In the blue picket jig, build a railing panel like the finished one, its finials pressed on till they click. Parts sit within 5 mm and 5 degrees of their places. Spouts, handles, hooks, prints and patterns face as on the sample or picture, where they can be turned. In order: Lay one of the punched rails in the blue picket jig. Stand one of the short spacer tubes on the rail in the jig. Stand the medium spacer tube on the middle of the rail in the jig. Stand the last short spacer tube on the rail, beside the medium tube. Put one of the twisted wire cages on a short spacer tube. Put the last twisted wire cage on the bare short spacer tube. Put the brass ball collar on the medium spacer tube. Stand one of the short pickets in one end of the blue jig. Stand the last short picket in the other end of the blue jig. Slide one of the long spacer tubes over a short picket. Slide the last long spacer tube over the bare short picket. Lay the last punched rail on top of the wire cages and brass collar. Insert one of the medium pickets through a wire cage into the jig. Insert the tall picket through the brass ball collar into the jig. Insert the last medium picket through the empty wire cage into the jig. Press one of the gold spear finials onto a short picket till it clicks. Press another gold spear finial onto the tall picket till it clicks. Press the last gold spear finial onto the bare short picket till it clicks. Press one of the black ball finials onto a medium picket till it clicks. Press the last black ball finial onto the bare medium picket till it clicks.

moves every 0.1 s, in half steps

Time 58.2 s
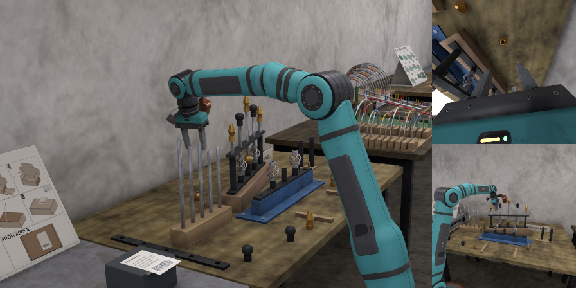C514 R479621716512597519413501550055

R500642500506508498500
R502636499506508498500
R502626499506506500500
R502602499
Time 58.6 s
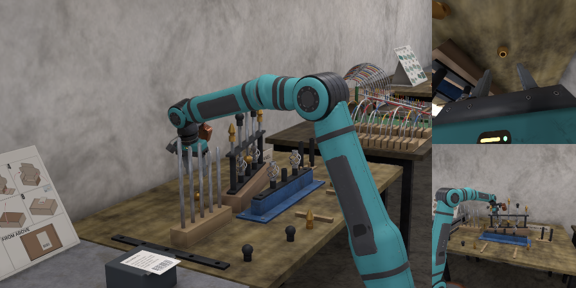C514 R479644716514597521416500554055

R502576499503502501500
R502544499
R502522499
hold
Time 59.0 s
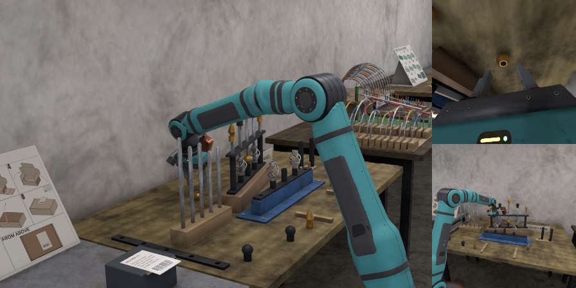C514 R479652716514597522416500554055

hold
hold
R500514500
R500530500
R500548500
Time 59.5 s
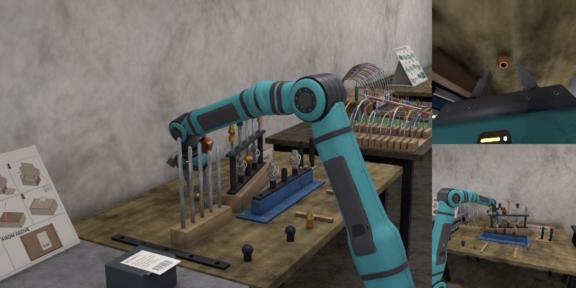C514 R479653716514597522416500554055

R500550500
R501542497
R501532497
R501518497
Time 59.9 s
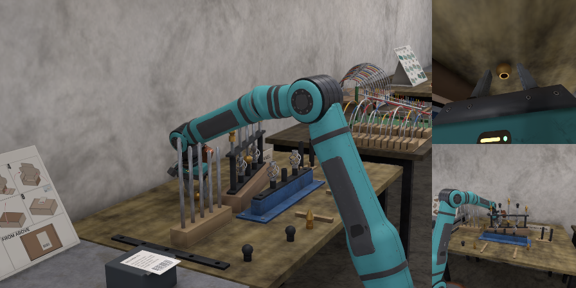C514 R479662716514597522416500554055

R500508500
R500502500
hold
R502498499500500500460
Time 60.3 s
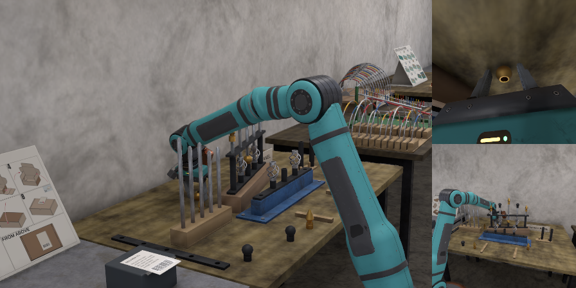C514 R479664716514597522416500554055

R502496499500500500460
R502496499500500500460
R501498497500500500468
hold
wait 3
